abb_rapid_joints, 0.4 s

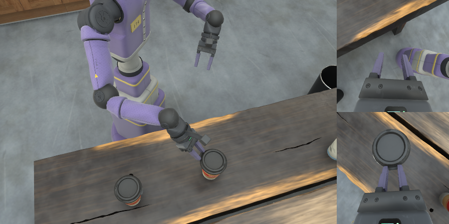R joints 39 44 -27 78 -136 59 11, 500 -299 920, 64 1 -77, 2 -100 0, 21. L joints 35 33 -35 111 71 -80 148, 350 33 946, 11 -63 -77, -99 -17 1, 40. Torso joints 397. Camera 590 -650 1746, -27 45 -85, 87 49 -1
T_ROB_R: MoveAbsJ [39.2,44.1,-26.8,78.5,-136.3,58.5,10.8], vmax, fine, tool0;
T_ROB_R: g_MoveTo 20.7;
T_ROB_L: MoveAbsJ [35.5,33.4,-35.4,110.8,70.6,-79.7,147.5], vmax, fine, tool0;
T_ROB_L: g_MoveTo 40.0;
Set_torso [396.9];

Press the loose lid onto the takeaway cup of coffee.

T_ROB_R: MoveAbsJ [38.6,42.2,-27.8,77.2,-138.3,56.6,11.7], vmax, fine, tool0;
T_ROB_R: g_MoveTo 0.7;
T_ROB_L: MoveAbsJ [35.4,33.4,-35.4,110.8,70.6,-79.7,147.5], vmax, fine, tool0;
